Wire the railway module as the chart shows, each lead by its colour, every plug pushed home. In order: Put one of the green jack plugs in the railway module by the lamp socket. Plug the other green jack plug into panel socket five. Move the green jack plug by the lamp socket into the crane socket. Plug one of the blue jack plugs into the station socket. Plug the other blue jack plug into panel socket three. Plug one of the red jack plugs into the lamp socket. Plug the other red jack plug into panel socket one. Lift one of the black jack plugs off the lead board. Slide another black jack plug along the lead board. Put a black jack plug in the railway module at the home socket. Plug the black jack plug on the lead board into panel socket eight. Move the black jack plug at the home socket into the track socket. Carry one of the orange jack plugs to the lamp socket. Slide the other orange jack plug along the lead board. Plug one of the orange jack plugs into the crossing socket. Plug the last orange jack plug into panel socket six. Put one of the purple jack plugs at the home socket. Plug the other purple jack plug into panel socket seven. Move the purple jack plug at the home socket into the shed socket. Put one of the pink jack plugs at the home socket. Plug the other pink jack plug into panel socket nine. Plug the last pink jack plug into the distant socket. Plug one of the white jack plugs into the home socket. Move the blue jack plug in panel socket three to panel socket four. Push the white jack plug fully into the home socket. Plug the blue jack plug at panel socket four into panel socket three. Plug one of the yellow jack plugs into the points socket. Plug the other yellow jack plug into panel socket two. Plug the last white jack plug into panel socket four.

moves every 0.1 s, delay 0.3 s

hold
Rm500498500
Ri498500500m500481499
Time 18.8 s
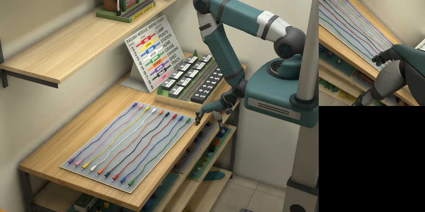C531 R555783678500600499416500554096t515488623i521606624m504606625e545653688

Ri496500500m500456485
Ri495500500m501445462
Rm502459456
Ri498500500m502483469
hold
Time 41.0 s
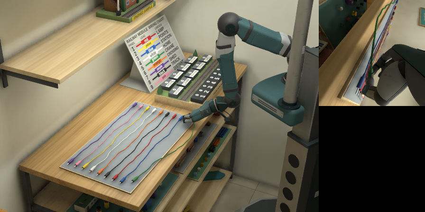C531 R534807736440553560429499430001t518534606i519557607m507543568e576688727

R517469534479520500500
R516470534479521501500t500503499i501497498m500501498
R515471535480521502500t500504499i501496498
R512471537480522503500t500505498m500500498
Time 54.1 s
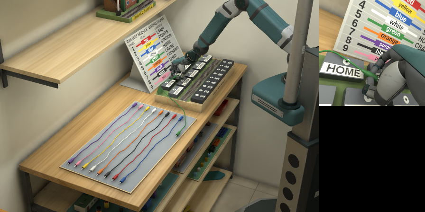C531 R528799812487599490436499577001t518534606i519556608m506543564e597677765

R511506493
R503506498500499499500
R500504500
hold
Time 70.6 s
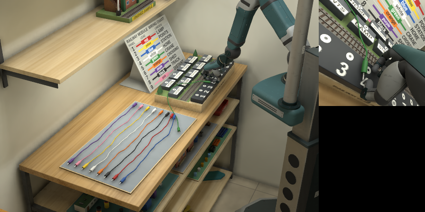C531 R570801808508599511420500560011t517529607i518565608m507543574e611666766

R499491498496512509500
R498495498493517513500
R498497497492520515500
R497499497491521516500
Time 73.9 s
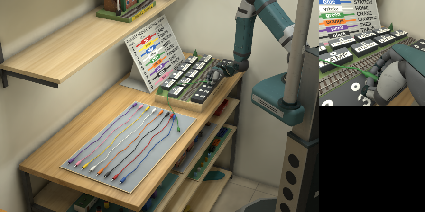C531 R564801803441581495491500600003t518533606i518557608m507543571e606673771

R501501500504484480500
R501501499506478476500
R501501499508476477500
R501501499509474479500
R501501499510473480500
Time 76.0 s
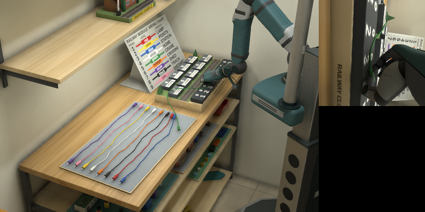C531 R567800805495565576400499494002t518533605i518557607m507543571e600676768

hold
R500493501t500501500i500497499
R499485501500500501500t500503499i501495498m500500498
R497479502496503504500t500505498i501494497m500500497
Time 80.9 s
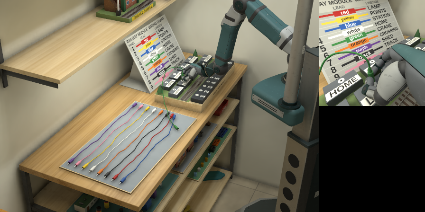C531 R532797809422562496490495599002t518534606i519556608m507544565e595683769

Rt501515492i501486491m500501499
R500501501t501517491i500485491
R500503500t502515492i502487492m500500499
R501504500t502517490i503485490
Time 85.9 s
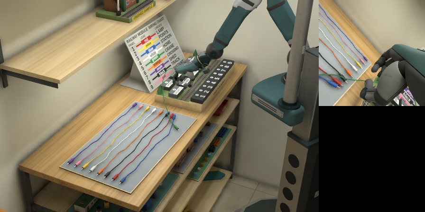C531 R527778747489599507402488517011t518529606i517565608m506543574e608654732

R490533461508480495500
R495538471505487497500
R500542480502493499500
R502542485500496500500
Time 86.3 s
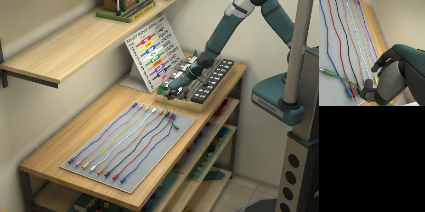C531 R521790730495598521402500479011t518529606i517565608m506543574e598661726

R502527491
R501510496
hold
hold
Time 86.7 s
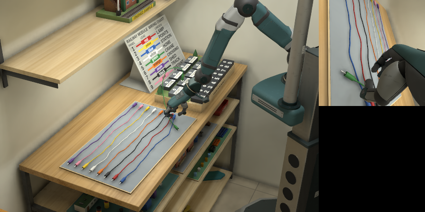C531 R521803725495597522404501474011t518529606i517565608m506543574e588670724

R501511498503495501500
R501522497506491502500
R501525498506492502500
R501521499504495502500
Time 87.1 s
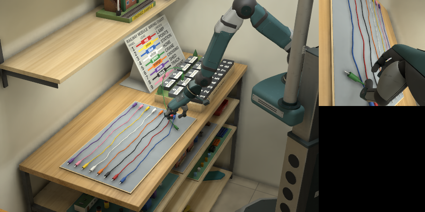C531 R522805724493597523404500471011t518529606i517565608m506543574e586672723

R501516499
R500512499501499501500
R500507500
hold
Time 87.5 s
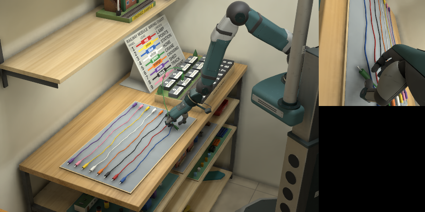C531 R522814724489595528407500463011t518529606i517565608m506543574e581679723

hold
R500500500
hold
hold
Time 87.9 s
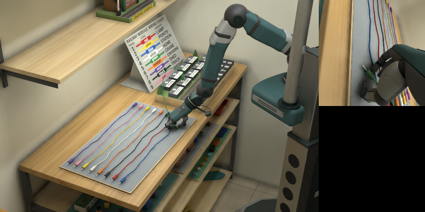C531 R522815724488595529407500463011t518529606i517565608m506543574e580680723

Rt500503500i501496500
Rt500505500i501495500
hold
Ri500495500
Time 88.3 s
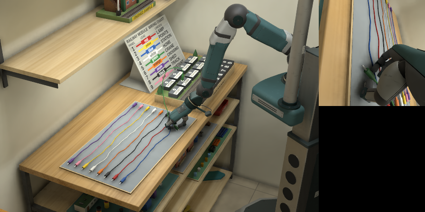C531 R522815724488595529407500463010t518529606i518565608m506543574e580680723

Ri500495500
Rt500501500i501495500
Rt500502500i501495500
Rt500500499i500499499
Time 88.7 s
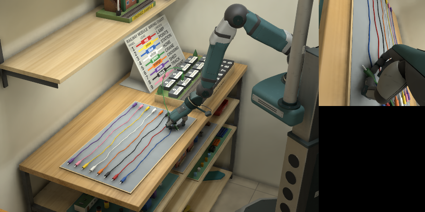C531 R522815724488595529407500463003t518534606i518559608m506543574e580680723

R501501500499501499500t500501499i500498499m500500498
R501501501494508498500
R500501501487517497500m500500497
R500501501482523496500
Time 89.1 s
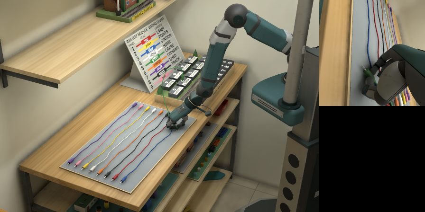C531 R522815724489595528407500463002t518534606i518558608m506543574e580680723

R501502501481526497500
R501502502481526499500
R501503502481526500500
R501503501481526502500
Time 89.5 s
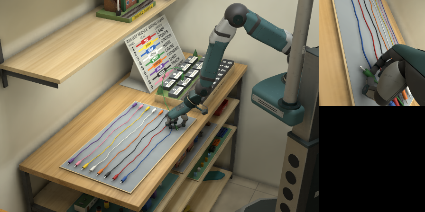C531 R522816723498600508400499492001t518534606i519557608m506543571e580680724

R502503501481525504500
R502503501481525506500
R503503501481524507500
R503504501480523510500
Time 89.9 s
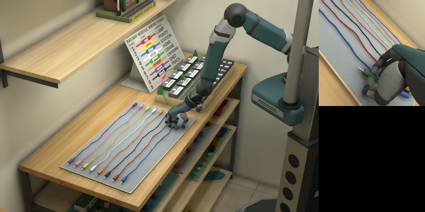C531 R522816722493598482404499529001t518534606i519557607m506543571e580681726

R502504501480522512500
R502504500481519514500
R502504500482516514500
R502504500483514515500
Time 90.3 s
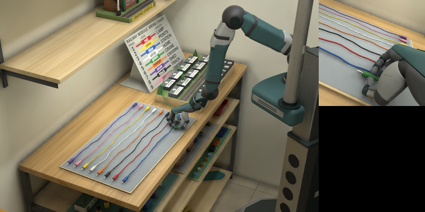C531 R522815722471588461419499559001t518534606i519556607m506543571e577685727

R502504500484511514500
R502504500490507510500
R502503500495503504500
R501503499
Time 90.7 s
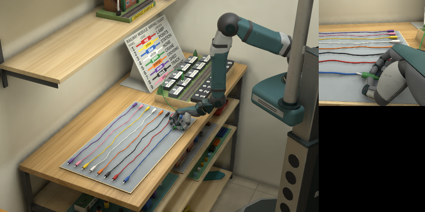C531 R521815721446568451433499574001t518534606i519556607m506543571e573694727

hold
hold
hold
hold
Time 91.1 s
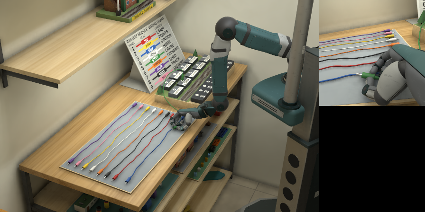C531 R521815721442564450435500576001t518534606i519556607m506543571e572696727

hold
hold
R501495500t500502499i500498500
R501487500t500504498i500496499m500500498
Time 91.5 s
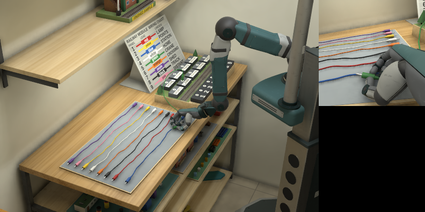C531 R521815721442564450435500576001t518534606i519556607m506543571e572696727

R501480501501500501500t500506497i501494497m500500497
R503477505504499500500t500504498i501496498m500500497
R509472520513497499500t500503499m500500497
R517467534522495498500
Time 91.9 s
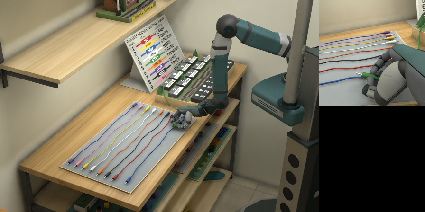C531 R521810722442564450435500576001t518534606i519556608m506543569e574691727

R522464543527494497500m500501498
R523465545529493496500t500504498
R523468545529493494500t500505498m500501498
R523470546529494493500i501495497
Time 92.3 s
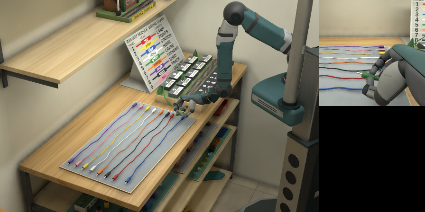C531 R527798734447577466430482569001t518534606i519556608m506544566e584676734

R524474548528495492500t501506497i501494497m500500498
R525479550528495491500t501507497
R525484552528495489500i501493496
R526488553528496488500t500508496
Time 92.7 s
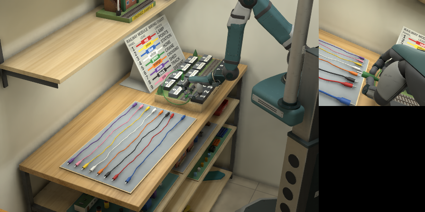C531 R538786754456590496422464551001t518534606i519556608m506545564e598663740

R527491554527496487500
R527493554526496486500
R528494555525496485500
R528495555525496484500
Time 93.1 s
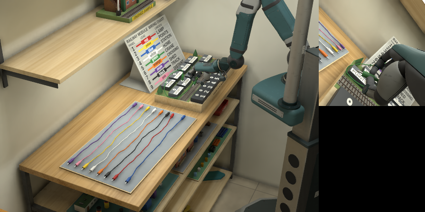C531 R549780776471591530413462530001t518535606i519556608m506545563e609657746

R528495556524496483500
R528496555523496482500
R528499554522496481500
R526504551520496481500
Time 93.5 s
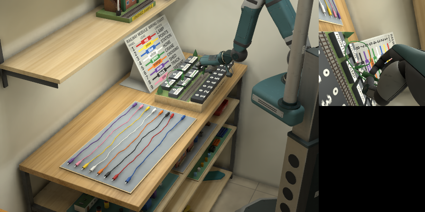C531 R560778799488580559404476513001t518535606i519556608m506545563e615656752

R519514536514497486500
R511521520508498492500
R505526508
R502526503
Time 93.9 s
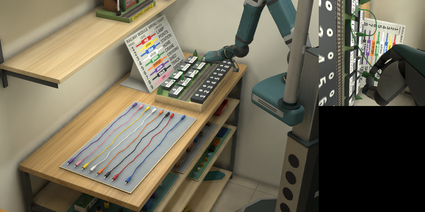C531 R571779819501563578400498504001t518535606i519556608m506545563e616659760

R501518501
hold
hold
hold
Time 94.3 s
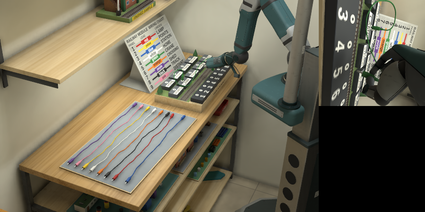C531 R572789821503560580400500503001t518535606i519556608m506545563e611667767

R499501499505499502500
R499502499510498503500
R499503498512497504500
R499504498512497504500
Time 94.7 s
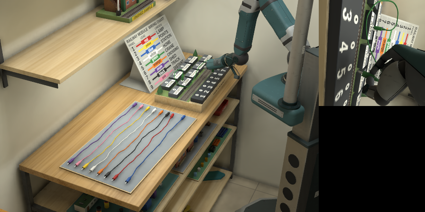C531 R572789821501557582400498502000t518535606i519556608m506545563e610668768

R499505498511498504500t500507497
R499506499510498503500t500506498i501494497
R500506500507499502500t500504498i501496498
R500506500t500503498
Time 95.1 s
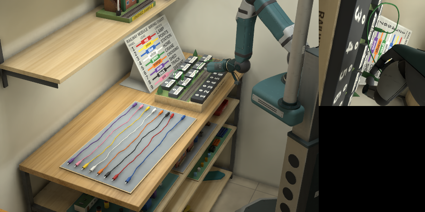C531 R571790820495545589400494498000t518535606i519556608m506545563e605676773

R500506500m500500501
R500505500
R500505500m500500502
R500504500
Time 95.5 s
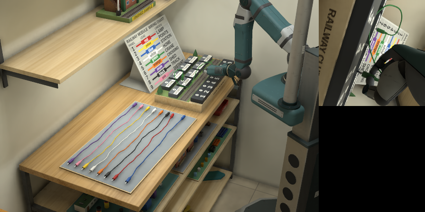C531 R571792820494539592400492496001t518534606i519556608m506545563e603681775

hold
Rt501505498i501495497m500500499
R500502500i501494497
Rt502506498m500500498
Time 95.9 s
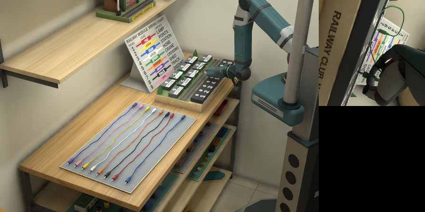C531 R571793820494539592400492496001t517535606i519556608m506545565e602683776

R500501500t502507497i501492496
R500498500
R500496500
R500496501i501494496
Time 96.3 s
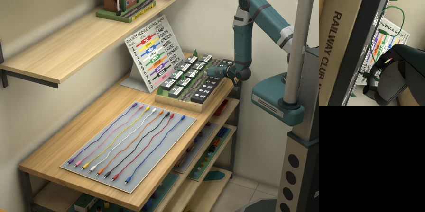C531 R571793820494539592400492496001t517535606i519556608m507545563e602683776

Rt501504498i501496497m500501500
R500499500t501503499i501496498m500500501
hold
hold
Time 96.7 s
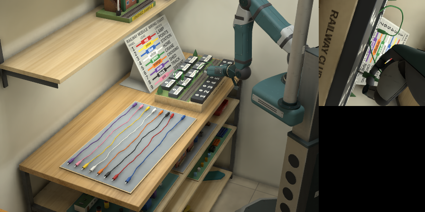C531 R571792820494539592400492496001t518534606i519556608m507545563e603681775

Rm500500501
hold
R500501500
R499501501
R499502501
R499503501
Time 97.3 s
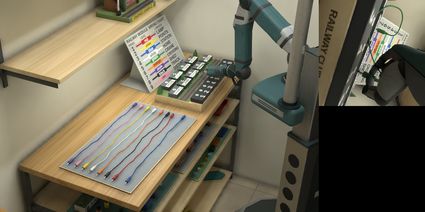C531 R571792820494539592400492496001t518534606i519556608m506545564e603681775

R500504500
R500504500
Rt501504499
Rt501505498i501495497
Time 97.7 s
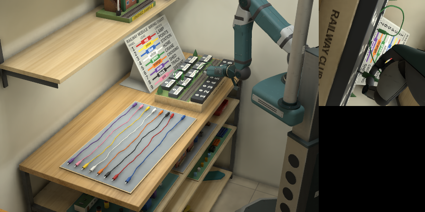C531 R571793821494539592400492496001t518534606i519556608m506545565e602683776

R500502500t501506498m500500499
Rt501507497i501494496
Ri501493496
R500500500t501508496m500500499
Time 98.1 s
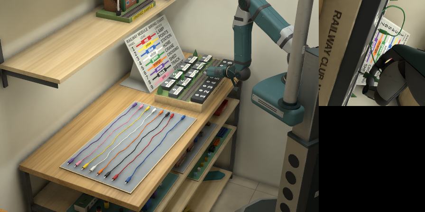C531 R571793821493539592400492496001t517534606i519556608m506545564e602683776

R500497500
R500495500
Rt502508497
hold
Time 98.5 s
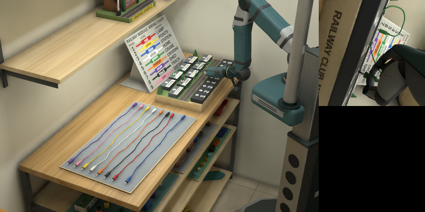C531 R570793821494539592400492496001t517535606i519556608m507545563e602682776

Rt501506497
Rt501504498i501495497
Rt501503499i501496498m500500501
hold
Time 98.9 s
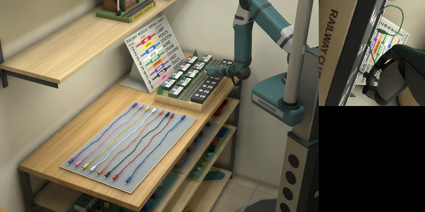C531 R571792821494539592400492496000t518535607i519556608m507545563e603682775

R501500499m500500502
R502500498500500499500
R502501498500500498500
R501502499
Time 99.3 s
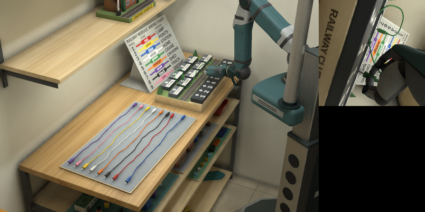C531 R571792821494539592400492496001t518534607i519556608m507545564e603682775

R500503500
R500503500500500500500
R500502500
R500501500
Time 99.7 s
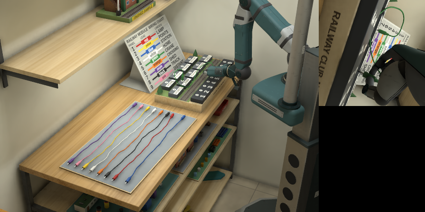C531 R571793820494539592400494496001t518534607i519556608m507545565e603682776

hold
hold
Rt500504498
hold
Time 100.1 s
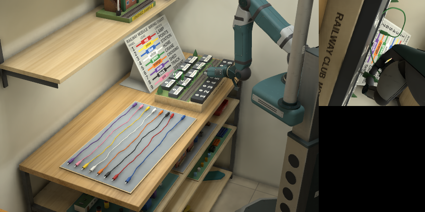C531 R571793820494539592400494496001t518534607i519556608m507545565e602682776

hold
hold
R500502500t501504498
R500504500500500499500
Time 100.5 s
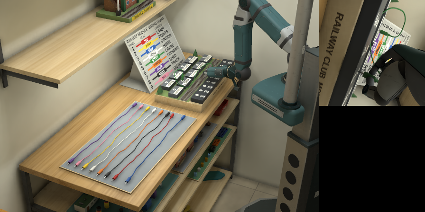C531 R571794820494539592400494496001t518534607i519556608m507545565e602682776

hold
Rt501505498
Ri501495497m500500499
Rt501506497i501494496
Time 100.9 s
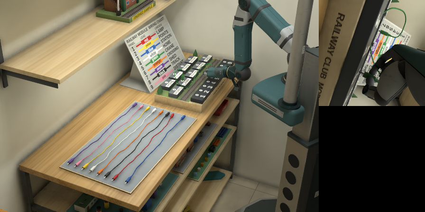C531 R571794820494539592400495496001t517534606i519556608m507545565e602683776

Rt501509496i501492495
Rt502515492i502487491
R500501500499500500500t503520488i504482487
R500502499495501500500
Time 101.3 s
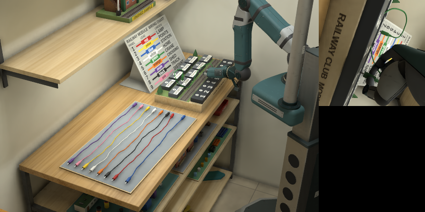C531 R571794820494539592400495496001t517534606i519556608m507545564e602683776

R501503497492502500500t503520488m500500499
R501504497493501500500i504481486
R501506498
R502506500
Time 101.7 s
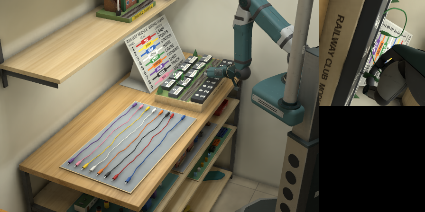C531 R571795819495546589400494498000t517535607i519556609m507545564e603681775

R503506500
R502506500499500499500
R501506501
R500506500
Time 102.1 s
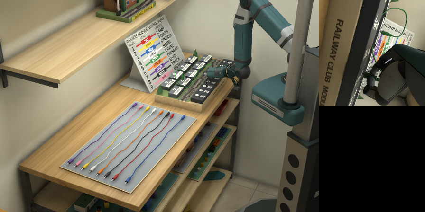C531 R571796819496546589400494498000t516536606i518556609m507545563e603681775

R499506499
R499507498
R500507497
R501506498500500500500
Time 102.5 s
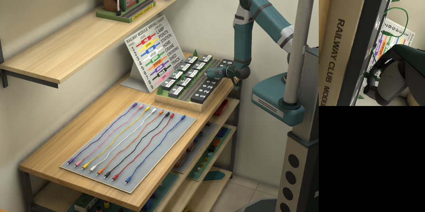C531 R571796820496547588400494498000t515536606i518556609m507545563e603681775

R503505498
hold
R503506499
hold
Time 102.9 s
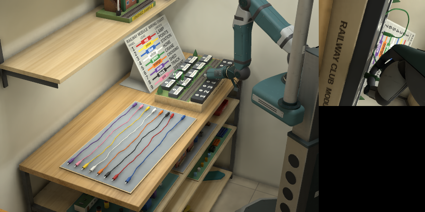C531 R571797819496547588400494498000t515536606i518556609m507545563e602683776

R501506499
R500504499
R500502499t507519489
R500501499
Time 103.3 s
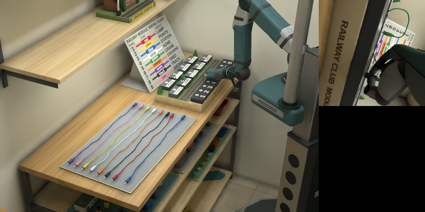C531 R571797819496547588400494498000t515536606i518556609m507545563e602683776

hold
hold
Rt505515492i504485489
R500501499t502505498i501494497
